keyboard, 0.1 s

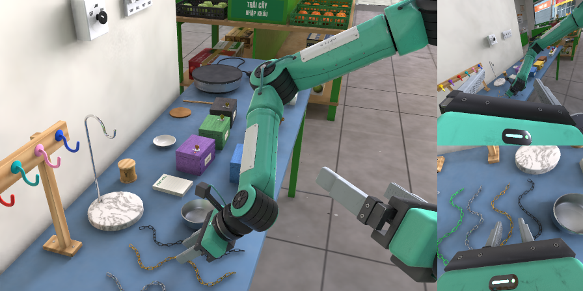R -70 656 644, -68 71 17, 23 -1 97, 36. L 171 282 378, -41 9 91, 84 42 34, 110. Camera 689, 0 51 86, 100 0 0

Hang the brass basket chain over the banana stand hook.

R> f4
